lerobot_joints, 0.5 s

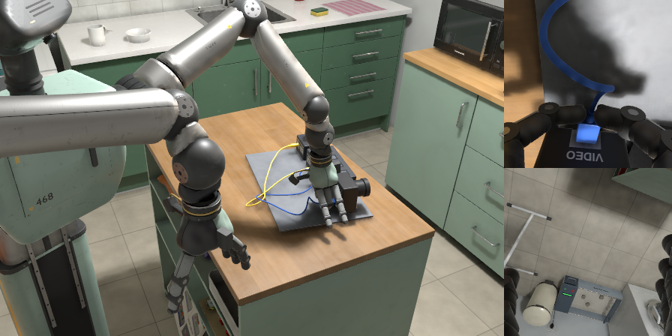R joints 130 4 -110 93 -71 39 89, 484 36 281, 0 0 -100, 0 100 0, 126, tips 0 -75 145, 23 74 147, 0 74 147, -23 74 147. L joints -9 117 -36 106 -36 9 73, 348 622 36, 9 7 -99, -82 57 -3, 6, tips 0 14 129, 23 -103 129, 0 -9 131, -23 -100 132. Torso joints 775. Base. Camera 946 -376 900, -55 63 -54, 76 65 0
{"right_j1.pos": 130.2, "right_j2.pos": 3.7, "right_j3.pos": -109.9, "right_j4.pos": 92.9, "right_j5.pos": -70.9, "right_j6.pos": 39.2, "right_j7.pos": 88.8, "right_grip.pos": 100, "right_thumb_x.pos": 0.0, "right_thumb_y.pos": -75.3, "right_thumb_z.pos": 145.1, "right_index_x.pos": 23.0, "right_index_y.pos": 73.6, "right_index_z.pos": 146.7, "right_middle_x.pos": 0.0, "right_middle_y.pos": 73.6, "right_middle_z.pos": 146.7, "right_ring_x.pos": -23.0, "right_ring_y.pos": 73.6, "right_ring_z.pos": 146.7, "left_j1.pos": -8.9, "left_j2.pos": 116.9, "left_j3.pos": -35.9, "left_j4.pos": 106.2, "left_j5.pos": -36.1, "left_j6.pos": 8.7, "left_j7.pos": 72.5, "left_grip.pos": 5, "left_thumb_x.pos": 0.0, "left_thumb_y.pos": 14.3, "left_thumb_z.pos": 128.9, "left_index_x.pos": 23.0, "left_index_y.pos": -102.8, "left_index_z.pos": 129.0, "left_middle_x.pos": 0.0, "left_middle_y.pos": -9.2, "left_middle_z.pos": 130.5, "left_ring_x.pos": -23.0, "left_ring_y.pos": -100.0, "left_ring_z.pos": 131.5, "t1.pos": 774.8, "forward.pos": 0.0, "left.pos": 0.0, "turn_left.pos": 0.0}

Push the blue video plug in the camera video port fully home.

{"right_j1.pos": 130.2, "right_j2.pos": 3.6, "right_j3.pos": -109.9, "right_j4.pos": 92.8, "right_j5.pos": -70.9, "right_j6.pos": 39.2, "right_j7.pos": 88.7, "right_grip.pos": 100, "right_thumb_x.pos": 0.0, "right_thumb_y.pos": -75.3, "right_thumb_z.pos": 145.1, "right_index_x.pos": 23.0, "right_index_y.pos": 73.6, "right_index_z.pos": 146.8, "right_middle_x.pos": 0.0, "right_middle_y.pos": 73.6, "right_middle_z.pos": 146.8, "right_ring_x.pos": -23.0, "right_ring_y.pos": 73.6, "right_ring_z.pos": 146.8, "left_j1.pos": -9.7, "left_j2.pos": 116.4, "left_j3.pos": -34.8, "left_j4.pos": 105.0, "left_j5.pos": -36.6, "left_j6.pos": 9.2, "left_j7.pos": 72.1, "left_grip.pos": 0, "left_thumb_x.pos": 0.0, "left_thumb_y.pos": 5.0, "left_thumb_z.pos": 123.8, "left_index_x.pos": 23.0, "left_index_y.pos": -96.8, "left_index_z.pos": 134.0, "left_middle_x.pos": 0.0, "left_middle_y.pos": 5.4, "left_middle_z.pos": 122.5, "left_ring_x.pos": -23.0, "left_ring_y.pos": -96.9, "left_ring_z.pos": 133.7, "t1.pos": 774.8, "forward.pos": 0.0, "left.pos": 0.0, "turn_left.pos": 0.0}
